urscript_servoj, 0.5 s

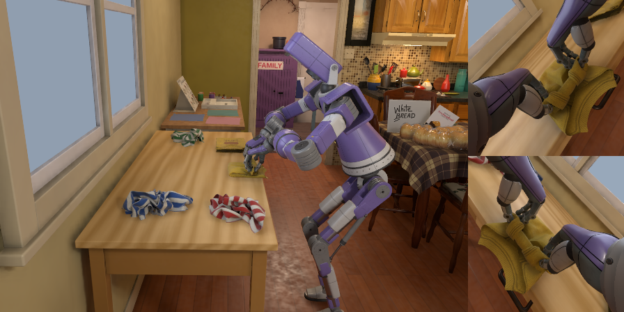R joints 78 46 -76 134 20 -76 59, 432 -58 839, 12 0 -99, 90 42 11, 4, tips 17 40 123, 21 59 125, 4 58 125, -13 54 122. L joints 83 48 -81 134 20 -73 62, 433 63 839, 13 0 -99, -90 42 -12, 8, tips 16 -37 124, 21 -60 125, 4 -59 125, -12 -58 122. Torso joints 392. Base. Camera 567 1794 1450, -2 -95 -30, -100 2 2
servoj([1.3700, 0.8016, -1.3299, 2.3323, 0.3507, -1.3186, 1.0341]) # right
rq_move(244) # right
set_thumb([0.017, 0.040, 0.123]) # right
set_index([0.021, 0.059, 0.125]) # right
set_middle([0.004, 0.058, 0.125]) # right
set_ring([-0.013, 0.054, 0.122]) # right
servoj([1.4487, 0.8340, -1.4169, 2.3375, 0.3523, -1.2798, 1.0897]) # left
rq_move(235) # left
set_thumb([0.016, -0.037, 0.124]) # left
set_index([0.021, -0.060, 0.125]) # left
set_middle([0.004, -0.059, 0.125]) # left
set_ring([-0.012, -0.058, 0.122]) # left
set_torso([0.392])
set_base([0.000, 0.000, 0.0000])

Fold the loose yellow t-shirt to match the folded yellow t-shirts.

servoj([1.4122, 0.7835, -1.3006, 2.2797, 0.5027, -1.3222, 0.9968]) # right
rq_move(184) # right
set_thumb([0.014, 0.027, 0.124]) # right
set_index([0.021, 0.067, 0.125]) # right
set_middle([0.004, 0.066, 0.125]) # right
set_ring([-0.013, 0.066, 0.122]) # right
servoj([1.4895, 0.8165, -1.3894, 2.2873, 0.5067, -1.2793, 1.0518]) # left
rq_move(186) # left
set_thumb([0.015, -0.027, 0.125]) # left
set_index([0.021, -0.067, 0.125]) # left
set_middle([0.004, -0.067, 0.125]) # left
set_ring([-0.012, -0.067, 0.122]) # left
set_base([0.000, 0.000, 0.0002])
